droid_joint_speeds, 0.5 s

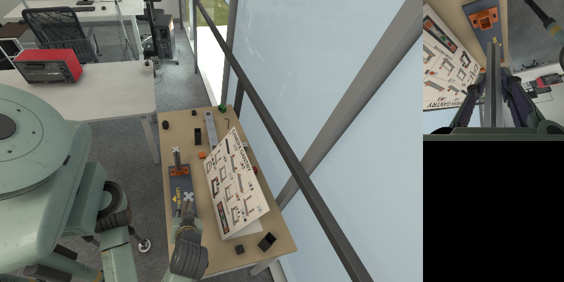R joints 81 70 -40 127 138 -105 -15, 478 -39 255, -4 71 -71, -98 13 18, 29. Torso joints 621. Base. Camera 506 -305 939, 12 64 -76, 99 -14 4

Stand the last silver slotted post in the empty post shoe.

[0.40, -0.22, -0.56, 0.25, -0.27, 0.13, -0.86, 0.83, 0.000, 0.000, 0.000, 0.000]
